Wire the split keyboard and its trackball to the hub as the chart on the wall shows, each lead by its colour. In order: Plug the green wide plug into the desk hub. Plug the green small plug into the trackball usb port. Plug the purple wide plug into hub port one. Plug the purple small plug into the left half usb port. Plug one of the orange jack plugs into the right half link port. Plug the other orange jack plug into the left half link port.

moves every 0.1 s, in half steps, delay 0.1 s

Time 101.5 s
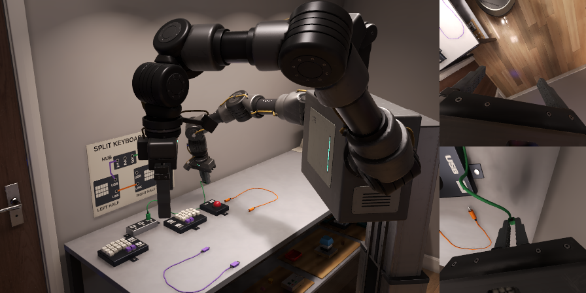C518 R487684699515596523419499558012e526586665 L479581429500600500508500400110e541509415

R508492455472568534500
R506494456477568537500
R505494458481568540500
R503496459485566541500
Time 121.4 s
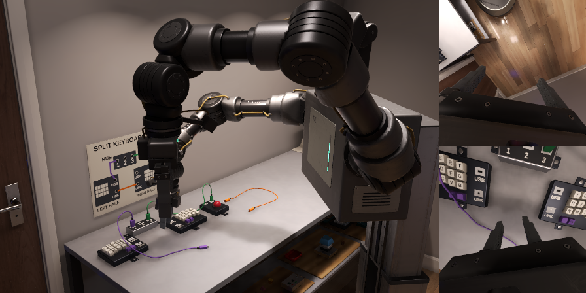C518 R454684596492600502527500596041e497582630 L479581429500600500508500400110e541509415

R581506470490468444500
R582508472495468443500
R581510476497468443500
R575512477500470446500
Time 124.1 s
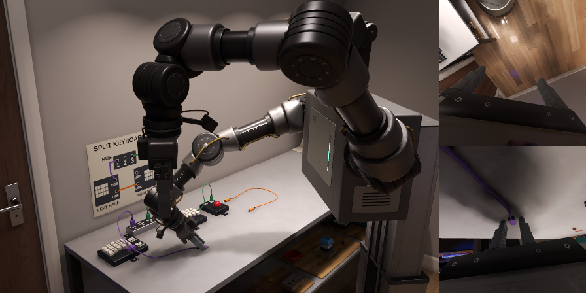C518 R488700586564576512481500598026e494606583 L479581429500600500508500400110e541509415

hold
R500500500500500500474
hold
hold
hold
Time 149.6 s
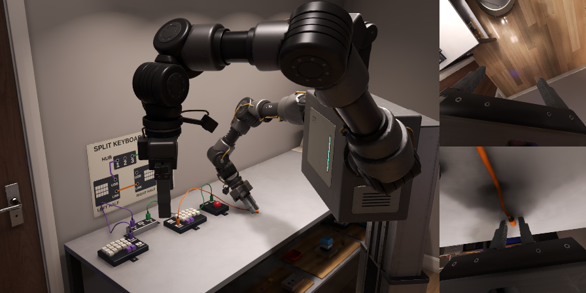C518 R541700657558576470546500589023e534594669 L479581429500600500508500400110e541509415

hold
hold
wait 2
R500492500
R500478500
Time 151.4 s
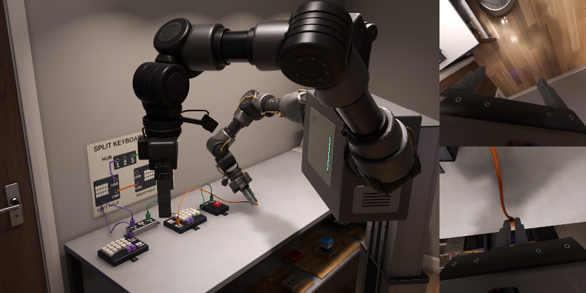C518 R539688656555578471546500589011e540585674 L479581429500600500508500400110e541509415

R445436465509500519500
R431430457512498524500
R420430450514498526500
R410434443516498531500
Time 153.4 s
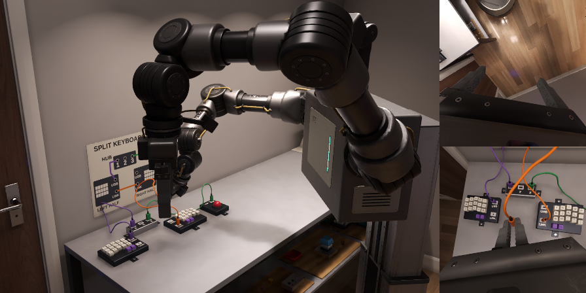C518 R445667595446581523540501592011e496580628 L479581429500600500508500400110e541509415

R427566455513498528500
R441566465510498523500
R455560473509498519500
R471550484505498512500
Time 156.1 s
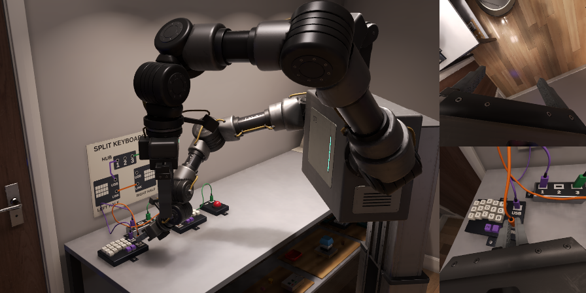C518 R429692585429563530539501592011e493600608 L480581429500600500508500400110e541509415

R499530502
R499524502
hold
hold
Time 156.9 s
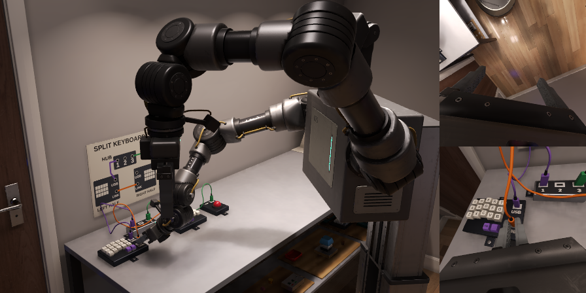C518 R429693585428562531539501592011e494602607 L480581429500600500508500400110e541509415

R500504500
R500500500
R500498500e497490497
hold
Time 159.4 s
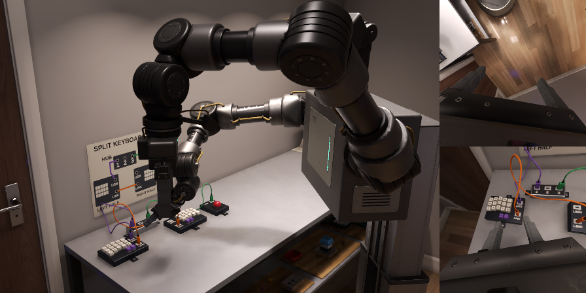C518 R442668576436572526538501592052e490584609 L479581429500600500508500400110e541509415

R521466483497500489500e495442480
R513482491e496466484
R505492495499500496500e500484494
hold
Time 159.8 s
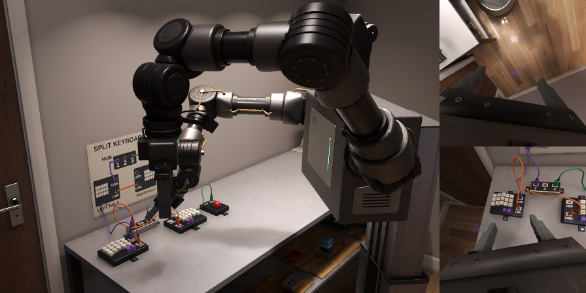C518 R447660572441577524539500592070e489571604 L479581429500600500508500400110e541509415

hold
hold
hold
hold
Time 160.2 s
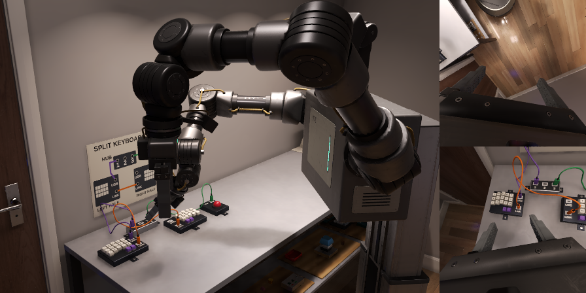C518 R447660572442578524539500592070e489571605 L479581429500600500508500400110e541509415

hold
hold
hold
hold
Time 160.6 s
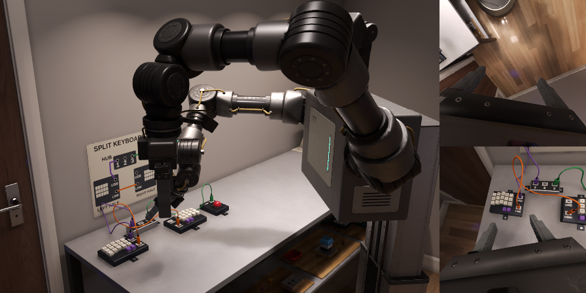C518 R447660572442578524539500592070e489571605 L479581429500600500508500400110e541509415

hold
hold
hold
hold
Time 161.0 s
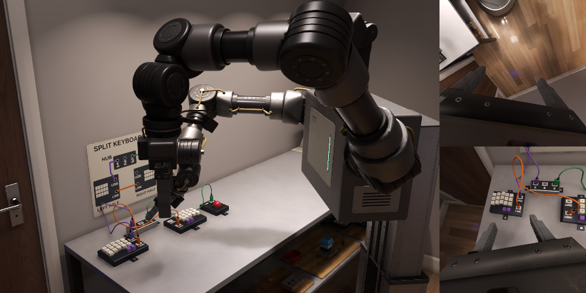C518 R447660572442578524539500592070e489571605 L479581429500600500508500400110e541509415

done
